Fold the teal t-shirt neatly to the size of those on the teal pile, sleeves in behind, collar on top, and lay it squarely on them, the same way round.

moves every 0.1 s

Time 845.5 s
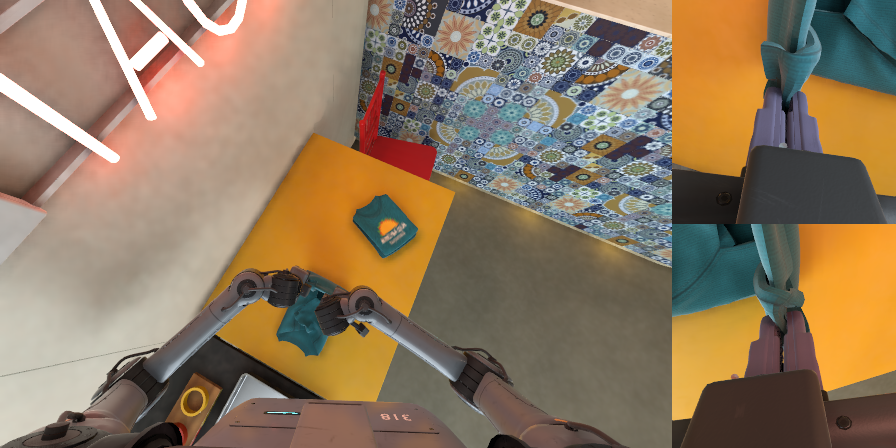C572 R503709253509598519544479587007e575650210 L473709268509598519456521413006e400642209

R487502473502500498500 L487502473502500499500
R488504474502500498500 L489504473503500498500
R486506474503501499500 L487506474503500498500
R487508475503500499500 L487507475503500498500
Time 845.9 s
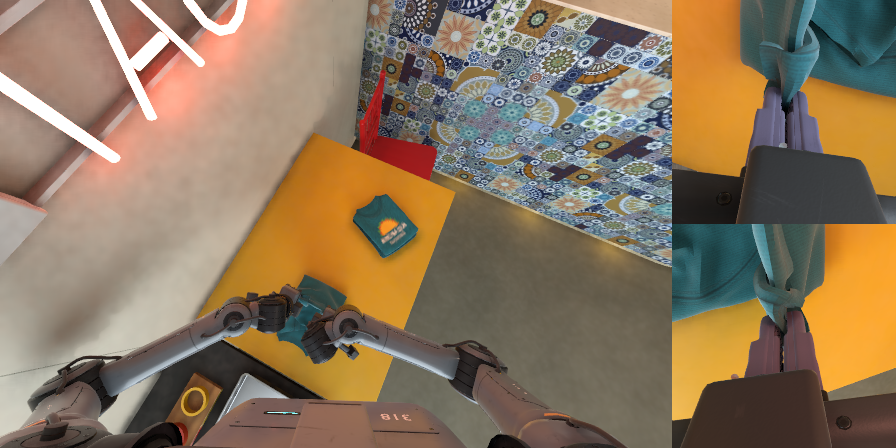C572 R496711240512596524543473586007e574649214 L466711255511597523457526414006e383631210

R489509477502500499500 L490509477503500498500
R489511477502500499500 L489511478
R489512479502500499500 L490512479502500499500
R491513481502500499500 L490513481503500499500
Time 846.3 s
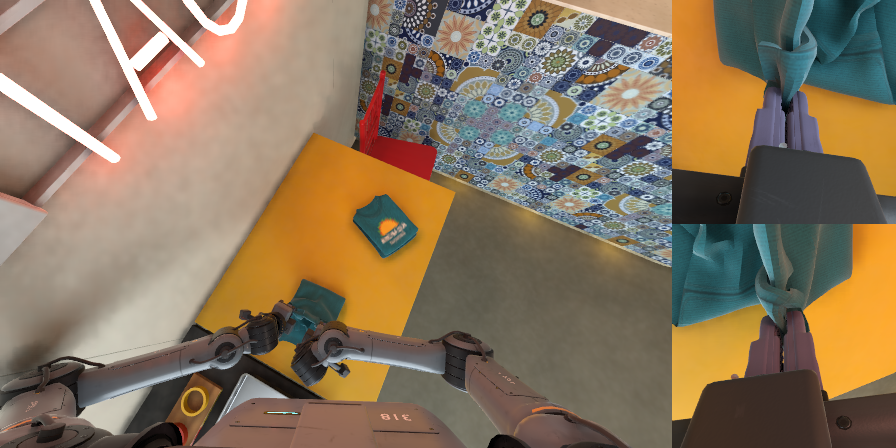C572 R491716230514595527543469585007e569649220 L462716245513596526457529415006e376625211

R492514482502500499500 L491514483503500499500
R492514483502500499500 L492514484503500499500
R492514485 L493514486503500499500
R494515488502500499500 L494515487502500498500
